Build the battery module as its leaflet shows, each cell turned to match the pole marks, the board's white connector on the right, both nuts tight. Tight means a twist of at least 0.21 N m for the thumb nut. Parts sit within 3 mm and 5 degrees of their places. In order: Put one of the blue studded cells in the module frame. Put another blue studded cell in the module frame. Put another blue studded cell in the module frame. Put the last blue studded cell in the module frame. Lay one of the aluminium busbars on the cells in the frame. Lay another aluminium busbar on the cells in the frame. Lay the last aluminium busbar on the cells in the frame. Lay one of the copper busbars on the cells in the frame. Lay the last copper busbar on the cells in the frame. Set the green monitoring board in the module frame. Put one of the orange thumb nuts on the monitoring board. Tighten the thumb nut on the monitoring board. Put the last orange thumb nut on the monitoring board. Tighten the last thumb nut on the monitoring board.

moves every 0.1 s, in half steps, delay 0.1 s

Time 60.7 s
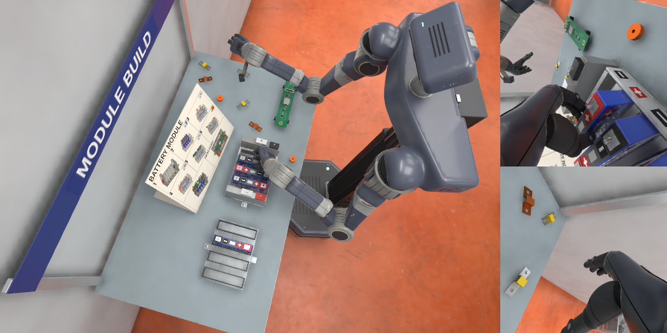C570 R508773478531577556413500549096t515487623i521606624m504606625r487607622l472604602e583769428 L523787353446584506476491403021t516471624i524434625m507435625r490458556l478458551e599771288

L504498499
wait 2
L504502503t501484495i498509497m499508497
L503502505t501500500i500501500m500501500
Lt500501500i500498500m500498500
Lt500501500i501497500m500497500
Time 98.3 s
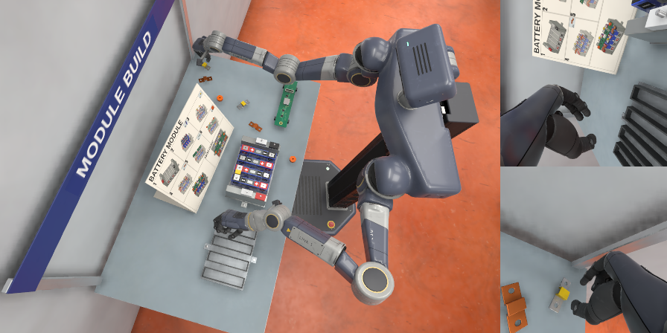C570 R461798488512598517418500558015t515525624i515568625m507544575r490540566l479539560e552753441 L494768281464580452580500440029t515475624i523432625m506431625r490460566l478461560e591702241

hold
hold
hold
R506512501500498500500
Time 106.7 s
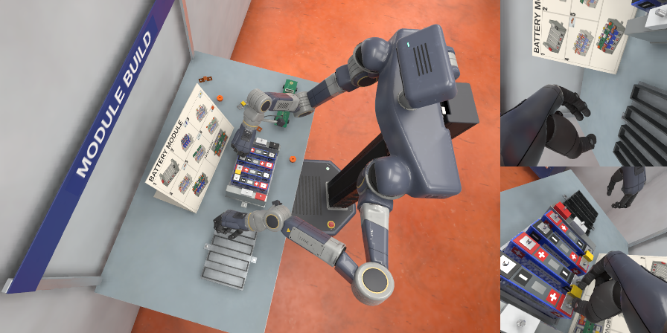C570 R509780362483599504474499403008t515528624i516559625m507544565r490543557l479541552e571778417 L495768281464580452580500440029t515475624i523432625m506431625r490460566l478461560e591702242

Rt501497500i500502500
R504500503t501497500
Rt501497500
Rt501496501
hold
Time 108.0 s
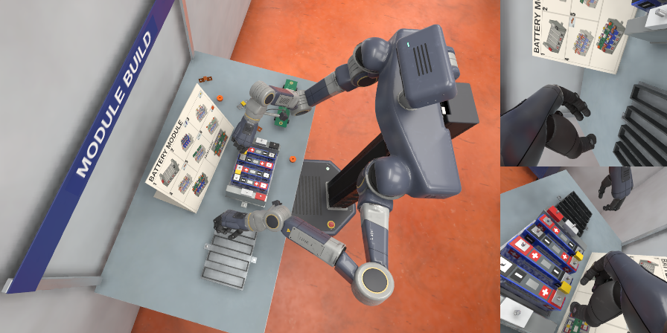C570 R509770369479598506468499405017t516523624i515569625m507543572r490541563l479538557e569777419 L494769281464580452580500440029t515475624i523432625m506431625r490460566l478461560e591702242

R506524612509528522500t499501500m499500502
R505540614511528522500
R505546614513528520500m500501501r500500501l500501501
R504550612515530519500
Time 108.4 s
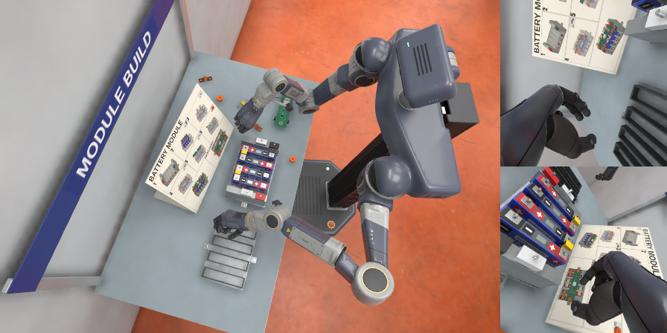C570 R509776393466592518450499414016t515525624i515569625m506543574r490540565l479538558e586786424 L495768281464580452580500440029t515475624i523432625m506431625r490460566l478461560e591702242

R504554610515528519500
R504556610515528517500l500500501
R504554610515528517500
R502552596516524515500
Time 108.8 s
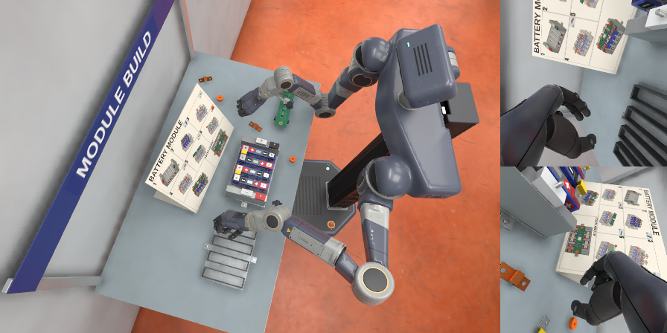C570 R509787418461584536432500427016t515525624i515569625m506543574r490540566l479539559e606791421 L495768281464580452580500440029t515475624i523432625m506431625r490460566l478461560e591702242

R501550577512520512500
R502540551509514508500
R502526527506508503500
R500512510
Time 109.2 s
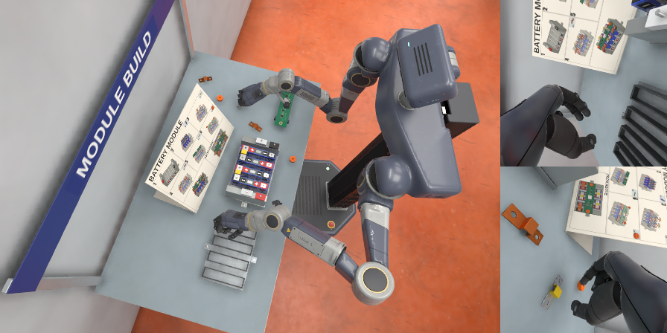C570 R510796433460579547423500436016t515525624i515569625m506544574r490540566l479539560e614792418 L495768281464580452580500440029t515475624i523432625m506431625r490460566l478461560e591702242

hold
hold
hold
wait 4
R502512500500500502500
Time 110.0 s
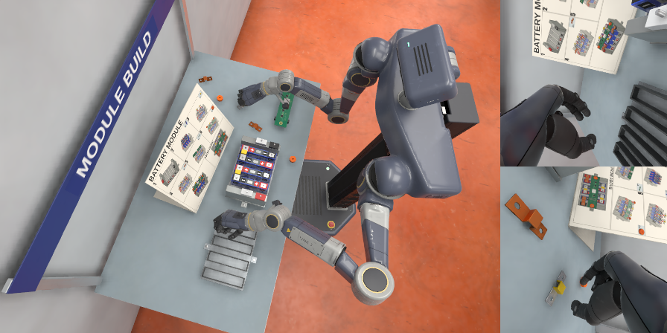C570 R509798434460578549423500437016t515525624i515569625m506544574r490540566l479539560e615792418 L495768281464580452580500440029t515475624i523432625m506431625r490460566l478461560e591702242

R502528502
R502538502
R502540502
R502530502
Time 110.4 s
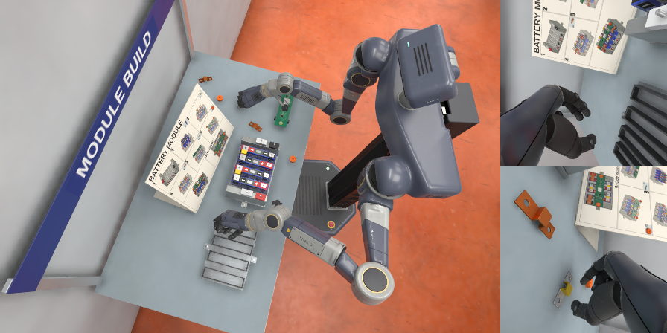C570 R509803434460578549423500437016t515525624i515569625m506544574r490540566l479539560e618791417 L495768281464580452580500440029t515475624i523432625m506431625r490460566l478461560e591702242

R502518502
hold
R502502500
hold
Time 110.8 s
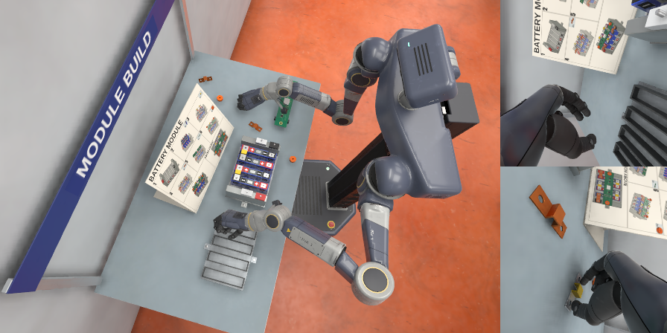C570 R509807434460577549423500437016t514525624i515569625m506544574r490540566l479539560e620791416 L495768281464580452580500440029t515475624i523432625m506431625r490460566l478461560e591702242

Rt501501500
Rt501504500i500496500
hold
Rt501504500i500495500
Rt501504500i501495500
Rt501504500i501494500
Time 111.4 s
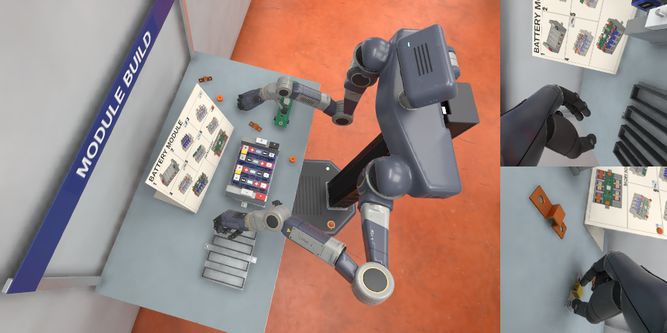C570 R509807434460577549423500437011t514528624i515566626m506544574r490540566l479539560e620791416 L495768281464580452580500440029t515475624i523432625m506431625r490460566l478461560e591702242

Rt501504500i501494500
Rt500504500i501493499
Rt500499500i501492499
hold
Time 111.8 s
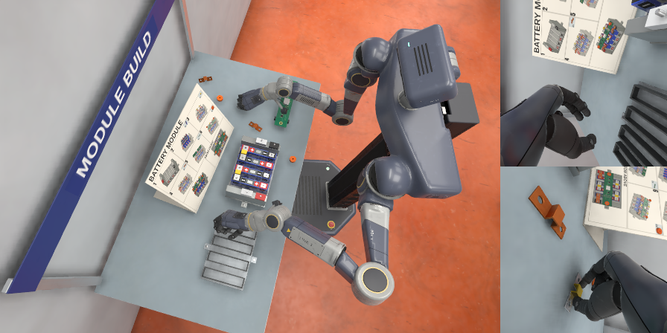C570 R509807434459577549423499437006t515532624i515561626m506544574r490540566l479539560e620791416 L495768281464580452580500440029t515475624i523432625m506431625r490460566l478461560e591702242

Rt501504499i501495499
Rt501512497i501493497m500500498r500500497l500500498
Rt502518495i502488495m500500497l501500497
Rm500500497r500500497
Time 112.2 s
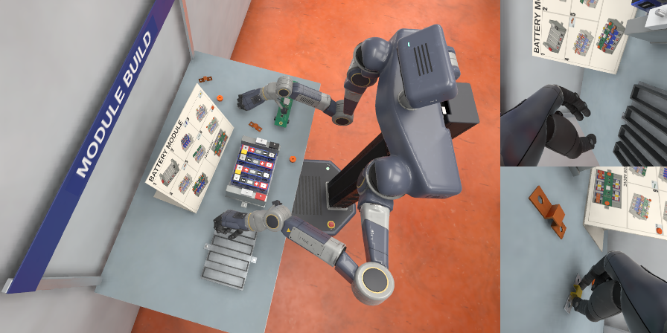C570 R509807434459577549423499437005t515531624i516558626m506544574r490540566l478539559e620791416 L495768281464580452580500440029t515475624i523432625m506431625r490460566l478461560e591702242

Ri502487495m500500497r500500497l501501497
Rt501515495m500500497r500500497
Rm500500497r500500497l500500498
Rm500500497r500500497l500500498
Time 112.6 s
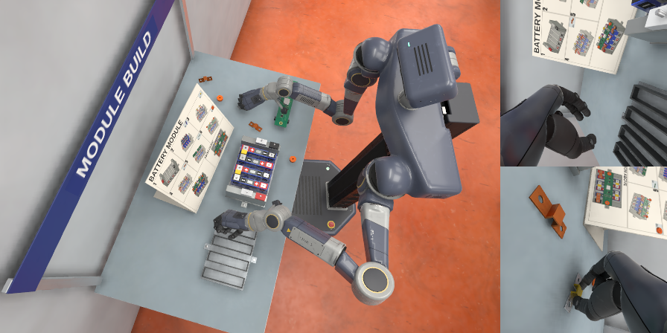C570 R509807434459577549423499437004t515532624i516558625m506544569r490540561l479540555e620791416 L495768281464580452580500440029t515475624i523432625m506431625r490460566l478461560e591702242

hold
R502494500t502515496m500500497r500501497l500501498
R502484498
R506468487500498500500t502512496i502489496m500500497l500501498
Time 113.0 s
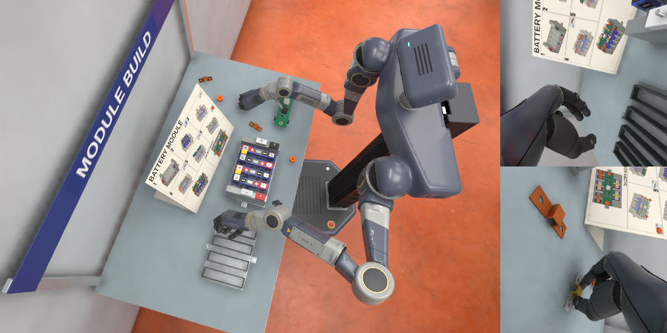C570 R509807434460578549423500437003t515532624i516558625m506544566r491541558l479540553e620791416 L495768281464580452580500440029t515475624i523432625m506431625r490460566l478461560e591702242

R511454469500494500500t501508498i501493498r499501499
R517444446500488500500t501507498i501495498
R524438429500486500500r499501500l500500501
R528438413500482500500m500500501r500501501
